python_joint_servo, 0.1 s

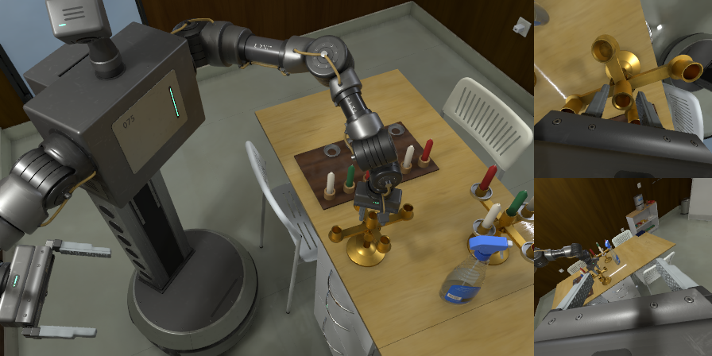R joints -25 79 87 137 -65 20 -53, 392 -399 579, 80 52 -30, 49 -86 -16, 110. L joints 99 10 -128 62 -61 24 -110, 646 192 173, 0 0 -100, -97 -25 0, 47. Torso joints 772. Camera 792 -488 1195, -36 51 -78, 86 51 -6
right.servo_j([-0.441, 1.383, 1.523, 2.392, -1.142, 0.351, -0.918])
right.gripper.move(0.110)
left.servo_j([1.722, 0.169, -2.232, 1.088, -1.058, 0.415, -1.916])
left.gripper.move(0.047)
torso.move(0.772)

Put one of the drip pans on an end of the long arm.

right.servo_j([-0.439, 1.386, 1.525, 2.397, -1.142, 0.350, -0.911])
left.servo_j([1.792, 0.269, -2.171, 1.248, -1.085, 0.354, -1.823])
